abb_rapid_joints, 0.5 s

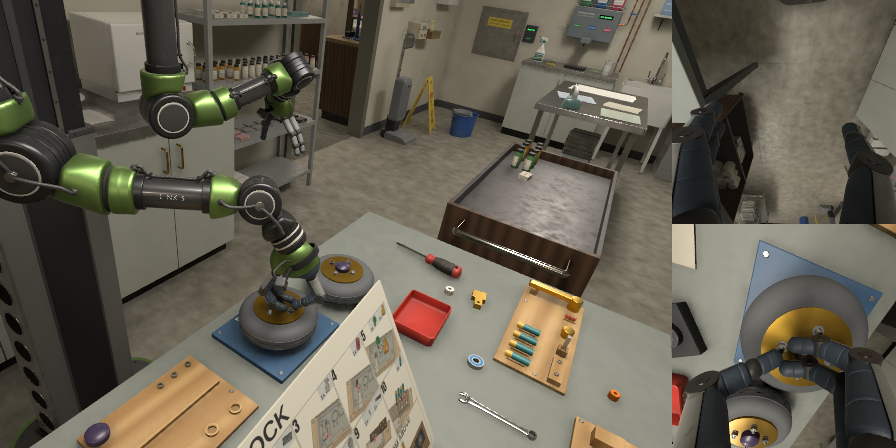R joints -36 13 76 -14 -51 -158, 521 71 77, 0 -1 -100, -95 -33 1, 0, tips 0 -10 129, 12 12 132, -12 2 127. L joints 63 -8 118 -43 -111 -86, 167 550 193, 4 13 -99, -98 17 -1, 126, tips 0 75 145, 12 -74 147, -12 -74 147. Torso joints 845. Base. Camera 837 -486 648, -35 79 -50, 88 46 12
T_ROB_R: MoveAbsJ [-35.7,12.7,75.7,-14.0,-50.7,-158.1], vmax, fine, tool0;
T_ROB_R: g_MoveTo 0.0;
T_ROB_R: Set_thumb [0.0,-10.0,128.8];
T_ROB_R: Set_index [11.5,12.3,132.0];
T_ROB_R: Set_middle [-11.5,1.7,127.3];
T_ROB_L: MoveAbsJ [62.9,-7.5,118.3,-42.8,-110.6,-85.6], vmax, fine, tool0;
T_ROB_L: g_MoveTo 126.1;
T_ROB_L: Set_thumb [0.0,75.2,145.4];
T_ROB_L: Set_index [11.5,-74.1,146.5];
T_ROB_L: Set_middle [-11.5,-74.1,146.5];
Set_torso [844.7];
Set_base [0.0,0.0,0.0];

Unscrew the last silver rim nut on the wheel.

T_ROB_R: MoveAbsJ [-40.6,23.7,60.4,-40.1,-81.8,-90.7], vmax, fine, tool0;
T_ROB_R: g_MoveTo 17.3;
T_ROB_R: Set_thumb [0.0,-18.1,129.8];
T_ROB_R: Set_index [11.5,17.3,131.1];
T_ROB_R: Set_middle [-11.5,16.1,130.6];
Set_base [-0.1,-0.1,0.0];
